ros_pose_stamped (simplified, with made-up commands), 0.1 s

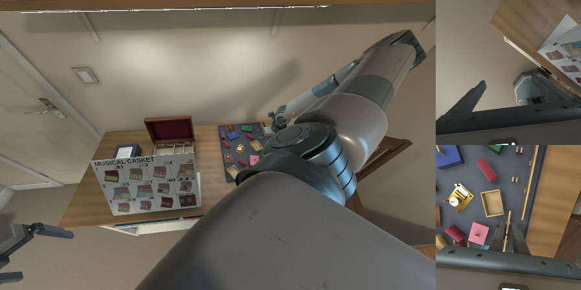R 206 -662 61, 0 0 -100, -69 -72 0, 20. L 529 288 190, 0 0 -100, 0 -100 0, 128. Base. Head -50 52. Camera 103 -61 769, 39 -47 -79, -77 -64 0
right_pose: {position: {x: 0.2056, y: -0.6620, z: 0.0608}, orientation: {x: 0.928, y: -0.372, z: -0.002, w: 0.000}}
right_gripper: {position: 0.0198}
left_pose: {position: {x: 0.5294, y: 0.2879, z: 0.1895}, orientation: {x: 1.000, y: 0.000, z: -0.001, w: 0.001}}
left_gripper: {position: 0.1280}
base: {forward: 0.0000, left: 0.0000, turn_left: 0.000}
head: {pan: -0.871, tilt: 0.908}

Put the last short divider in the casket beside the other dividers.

right_pose: {position: {x: 0.2055, y: -0.6611, z: 0.0562}, orientation: {x: 0.928, y: -0.372, z: -0.002, w: 0.001}}
left_pose: {position: {x: 0.5293, y: 0.2877, z: 0.1898}, orientation: {x: 1.000, y: 0.000, z: -0.001, w: 0.001}}
base: {forward: 0.0000, left: -0.0003, turn_left: 0.000}
